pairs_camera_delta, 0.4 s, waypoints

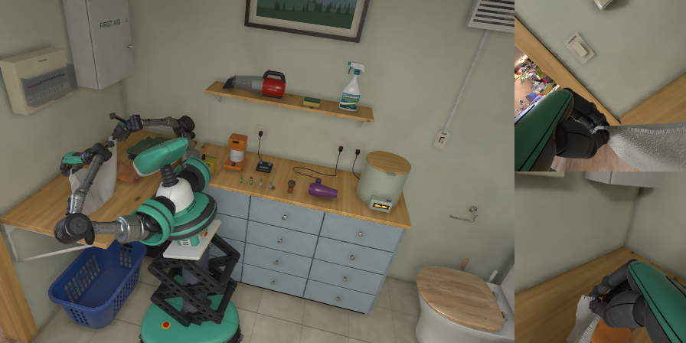R -724 -170 1751, -61 68 41, -27 -66 70, 0, tips 20 48 123, 25 58 127, 4 48 123, -12 47 122, -28 49 109. L -796 0 1478, -46 71 53, 86 51 7, 0, tips 16 -46 123, 22 -58 126, 4 -53 124, -13 -50 122, -27 -52 109. Base. Camera 2011, 10 -85 -52

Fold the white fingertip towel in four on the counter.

R: position x=-1 y=-1 z=+0 thumb thumb_x=-2 thumb_y=+21 thumb_z=-10 index index_x=-6 index_y=-22 index_z=-9 middle middle_x=+0 middle_y=-3 middle_z=-2 ring ring_x=+0 ring_y=+0 ring_z=+0 little little_x=+0 little_y=+0 little_z=+0 | L: position x=+0 y=+0 z=+0 rotation rx=-0.1 ry=-0.4 rz=+0.7 thumb thumb_x=+2 thumb_y=-20 thumb_z=-9 index index_x=-2 index_y=+15 index_z=-6 middle middle_x=+1 middle_y=+5 middle_z=-3 ring ring_x=+0 ring_y=+0 ring_z=+0 | base forward=+0 left=+0 turn_left=-0.1
